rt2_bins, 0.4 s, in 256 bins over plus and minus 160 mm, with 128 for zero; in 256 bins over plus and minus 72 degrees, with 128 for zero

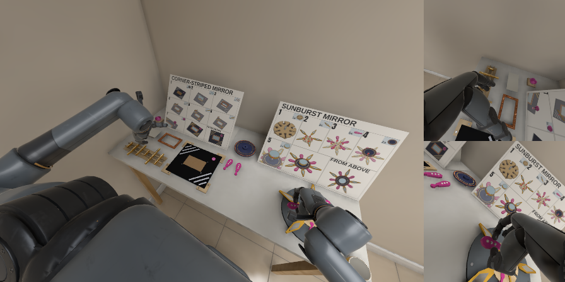R 437 -120 58, 4 0 -100, 98 20 4, 6, tips 16 29 108, 25 59 109, 6 45 63, -14 42 56. L 375 509 165, 70 7 -71, 53 -72 45, 96, tips 17 13 122, 29 -106 123, 6 -107 125, -18 -107 121. Base. Camera 116 42 612, 57 36 -74, 54 -84 0

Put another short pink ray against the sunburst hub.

0 127 124 106 128 128 125 255 128 128 128 128 128 128 128 128 128 128 128 128 128 128 128 128 128 128 0 128 128 128 128 128 128 128 128 128 128 128 128 128 128 128
